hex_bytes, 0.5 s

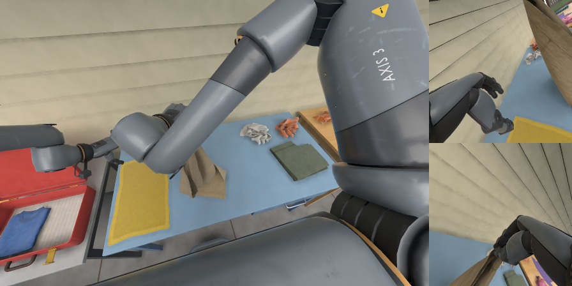R -109 345 343, 11 93 35, 25 -37 90, 0, tips 16 39 123, 24 50 125, 6 51 124, -13 48 121. L -374 510 343, 13 97 22, -49 26 -83, 61, tips 17 -8 124, 27 -85 125, 6 -86 124, -16 -85 121. Base. Head -14 52. Camera 1687, 0 78 62, 100 0 0

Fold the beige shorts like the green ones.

800800800800800800FFF8008008008008008008008008008008008008008008008008008005CD800800800800800800800800800800800800800800800800800
